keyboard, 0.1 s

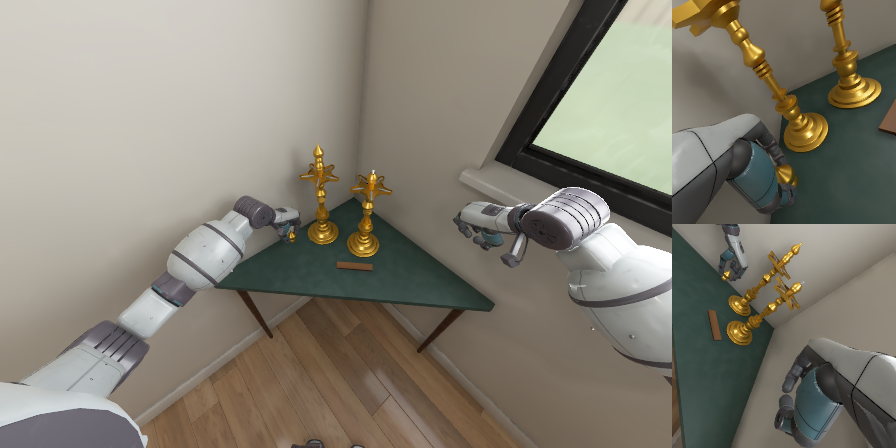R 375 506 403, 30 94 17, -49 0 87, 0, tips 24 45 133, 27 71 136, 9 55 93. L -176 726 595, 0 100 1, -48 1 -88, 15, tips 21 -32 153, 24 -81 155, 9 -54 80. Base. Head 6 48. Camera 804, 0 74 67, 100 0 0

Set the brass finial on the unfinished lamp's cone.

L> d8 r19 s9 e1 x14
